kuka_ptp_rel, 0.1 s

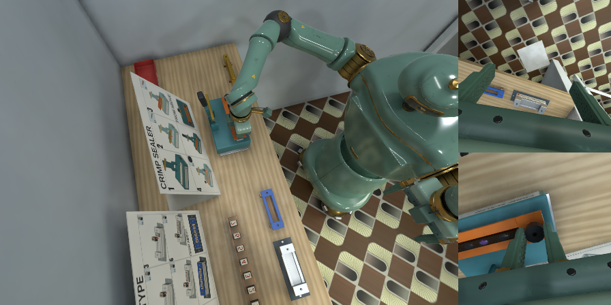R joints 139 36 -110 89 -102 104 -154, 621 -203 97, 0 0 -100, 18 98 0, 26. L joints 156 55 -78 119 -107 153 -167, 381 239 277, 0 0 -100, 0 100 0, 110. Torso joints 92. Base. Camera 794 150 876, -13 -35 -93, -92 38 -2

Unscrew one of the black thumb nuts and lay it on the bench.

R: GRIP(0.2)
